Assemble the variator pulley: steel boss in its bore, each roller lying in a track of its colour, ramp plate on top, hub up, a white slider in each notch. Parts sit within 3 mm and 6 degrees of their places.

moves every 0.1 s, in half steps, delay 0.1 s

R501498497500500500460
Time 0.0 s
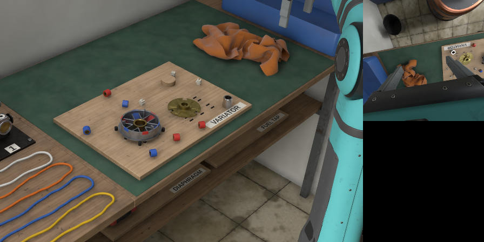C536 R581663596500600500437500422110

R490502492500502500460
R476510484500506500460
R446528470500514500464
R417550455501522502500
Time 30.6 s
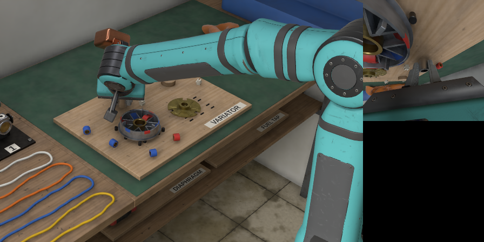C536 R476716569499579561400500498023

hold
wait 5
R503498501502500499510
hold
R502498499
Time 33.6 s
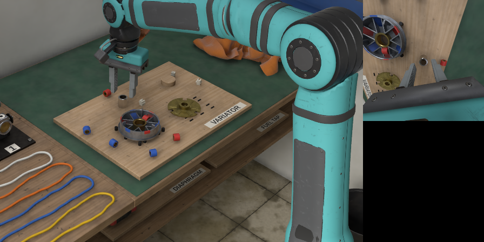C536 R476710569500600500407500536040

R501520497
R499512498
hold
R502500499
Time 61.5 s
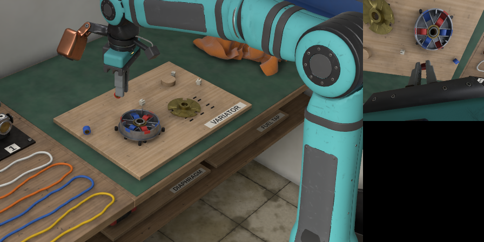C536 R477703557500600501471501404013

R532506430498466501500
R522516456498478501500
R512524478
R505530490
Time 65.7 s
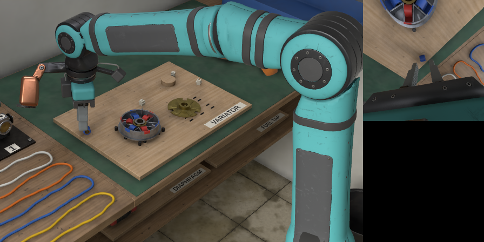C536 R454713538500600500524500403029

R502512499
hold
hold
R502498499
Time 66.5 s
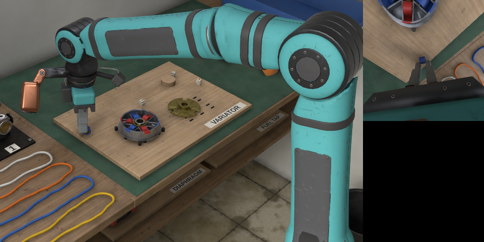C536 R454716538500600500525500403013

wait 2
R502482499
R504464500
R517438501500504500500
R535428504500508500500
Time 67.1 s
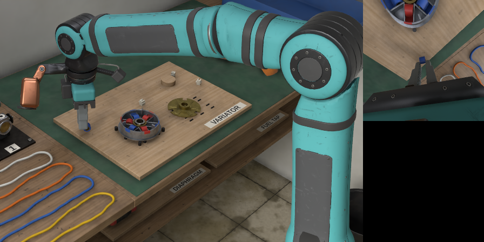C536 R455712538500600500525500403013

R566440508500516500500
R594466514500524500500
R619488517500530500500
R629496517502532499500
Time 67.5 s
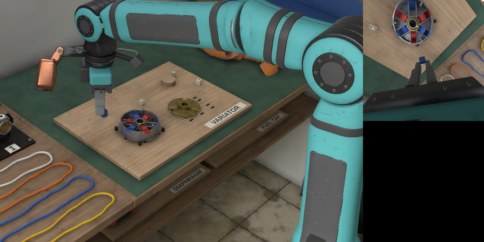C536 R467703540499600500514500401013

R624498516502530499500
R607500513502528499500
R579508509502520499500
R551516506501514497500
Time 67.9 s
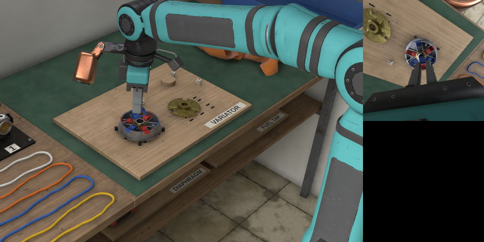C536 R488703543499600500495500400013

R525526503
R510530501
R503524498500500500500
R502512499
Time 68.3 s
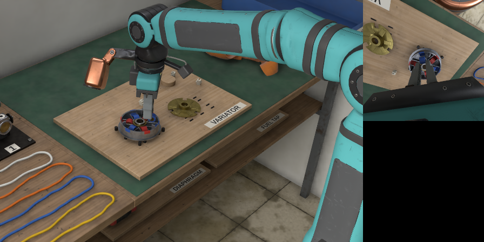C536 R493708544500600500491500400013

R502504499
hold
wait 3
R501502497
R501506497
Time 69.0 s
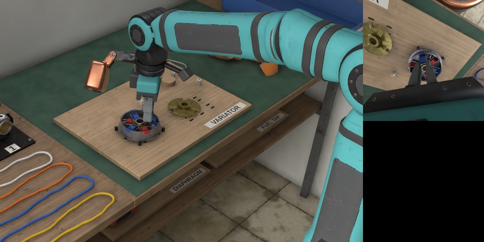C536 R493709544500600500491500400013

R501510497
R502510499
R502508499
R500504500
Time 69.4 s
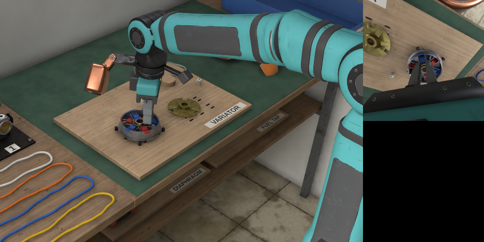C536 R493711544500600500491500400013

hold
hold
hold
R502498499500500500510
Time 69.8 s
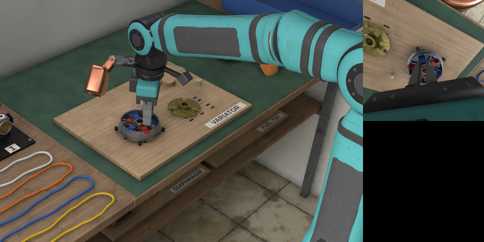C536 R493712544500600500491500400013

R502498499500500500504
R502496499
R501482497
R503470501501500502529
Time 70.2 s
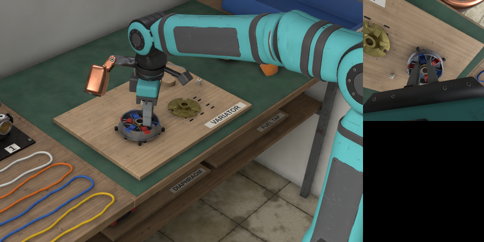C536 R493712544500600500491500400017

R516466514
R533474534500498500500
R560486564500496500500
R580494589500494500500
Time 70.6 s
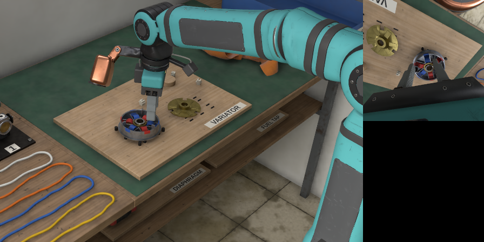C536 R495707546500600500492500400046

R593496602
R590500597500496500500
R570510577502496499500
R547522551
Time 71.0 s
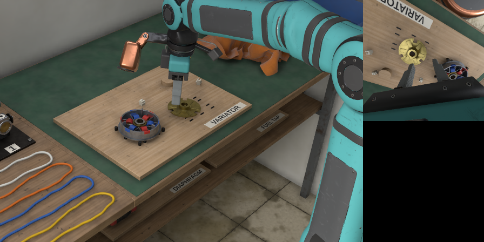C536 R511707565499600499495499400046

R523530526
R510532508
R503524501
R501514497
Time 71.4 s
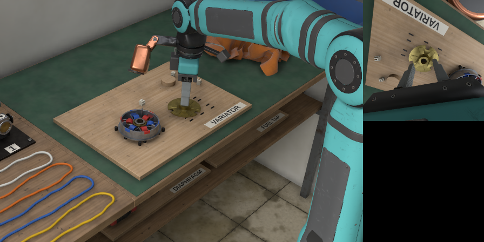C536 R515712571499600500496500400046

hold
hold
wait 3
R501510497
R501520497500500500491
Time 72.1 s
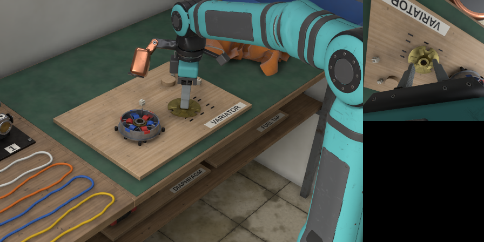C536 R515714570500600500496500400046

R499522498
R500514500
hold
hold
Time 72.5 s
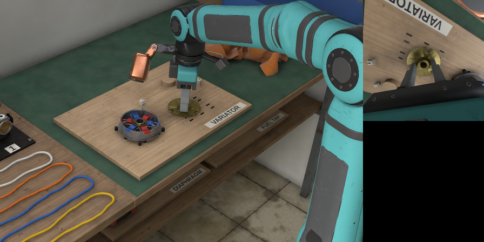C536 R515717571500600500496500400037

hold
R501498497500500500463
hold
hold
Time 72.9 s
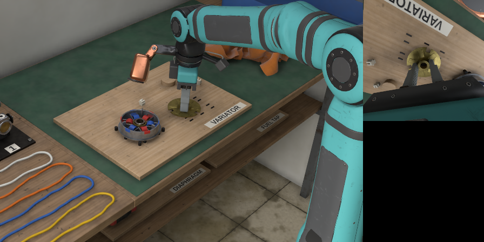C536 R515718570500600500496500400025

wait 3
R501482497
R498464497
R490438488
R475426476500502500500
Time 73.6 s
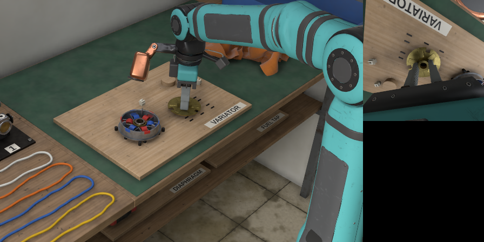C536 R515715570500600500496500400025

R455444455
R432470437500504500500
R415492421500504500500
R407496412500506500500
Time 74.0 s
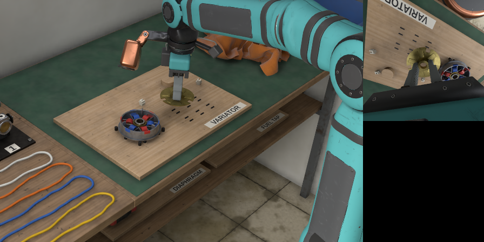C536 R508706564500600500495500400025

R413498415
R425498427498504501500
R445504447499504503500
R464510466
